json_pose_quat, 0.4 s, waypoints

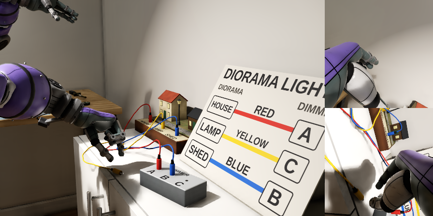R 479 -381 853, 24 -55 -80, 95 30 8, 9, tips 15 29 125, 15 64 125, 6 43 74, -10 40 66. L 517 139 1211, 59 -54 -60, -74 -66 -13, 96, tips 15 12 123, 21 -106 124, 4 -106 125, -13 -107 122. Base. Camera 163 -1159 1159, 49 84 -22, 86 -51 0
{"right": {"position": [0.479, -0.381, 0.853], "rotation": [0.279, 0.571, 0.756, -0.156], "gripper": 0.009, "thumb": [0.015, 0.029, 0.125], "index": [0.015, 0.064, 0.125], "middle": [0.006, 0.043, 0.074], "ring": [-0.010, 0.040, 0.066]}, "left": {"position": [0.517, 0.139, 1.211], "rotation": [0.129, 0.805, -0.391, 0.427], "gripper": 0.096, "thumb": [0.015, 0.012, 0.123], "index": [0.021, -0.106, 0.124], "middle": [0.004, -0.106, 0.125], "ring": [-0.013, -0.107, 0.122]}, "base": [0.000, 0.000, 0.000]}

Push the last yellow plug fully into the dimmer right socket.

{"right": {"position": [0.479, -0.381, 0.825], "rotation": [0.278, 0.572, 0.756, -0.156], "gripper": 0.010, "index": [0.015, 0.065, 0.126], "ring": [-0.010, 0.041, 0.066]}}
